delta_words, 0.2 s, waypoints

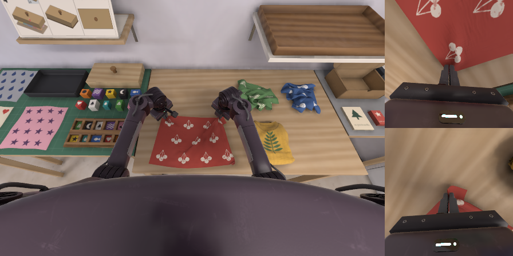R 149 678 430, 0 98 18, 71 12 -69, 3. L -150 685 433, 0 98 18, -64 14 -76, 2. Base. Head 0 62. Camera 1512, 0 88 47, 100 0 0

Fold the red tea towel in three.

R right 0 tipaway 0 open 15 L right 0 tipaway 0 close 2 B500500500
